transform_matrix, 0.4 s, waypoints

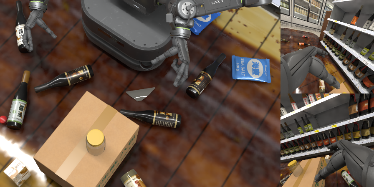R 510 -99 455, 31 82 -48, 95 -28 14, 81, tips 13 -10 103, 18 89 104, 3 90 105, -11 90 102, -24 88 86. L 432 357 646, 85 -18 -49, -20 -98 1, 81, tips 13 11 103, 20 -89 104, 5 -89 105, -8 -34 56, -18 -32 50. Camera 1014 554 1846, -36 -17 -92, -57 82 8
right matrix: 0.021 0.950 0.311 0.510 0.502 -0.279 0.819 -0.099 0.865 0.139 -0.483 0.455; gripper: 0.081; thumb: 0.013 -0.010 0.103; index: 0.018 0.089 0.104; middle: 0.003 0.090 0.105; ring: -0.011 0.090 0.102; little: -0.024 0.088 0.086
left matrix: 0.484 -0.200 0.852 0.432 -0.093 -0.980 -0.177 0.357 0.870 0.006 -0.493 0.646; gripper: 0.081; thumb: 0.013 0.011 0.103; index: 0.020 -0.089 0.104; middle: 0.005 -0.089 0.105; ring: -0.008 -0.034 0.056; little: -0.018 -0.032 0.050

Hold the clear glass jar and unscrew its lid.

right matrix: 0.037 0.949 0.312 0.518 0.507 -0.286 0.813 -0.079 0.861 0.128 -0.492 0.440
left matrix: 0.507 -0.303 0.807 0.417 -0.210 -0.952 -0.225 0.371 0.836 -0.055 -0.546 0.617; gripper: 0.074; thumb: 0.013 0.003 0.105; index: 0.020 -0.082 0.105; middle: 0.005 -0.084 0.105; ring: -0.009 -0.034 0.056; little: -0.017 -0.032 0.050
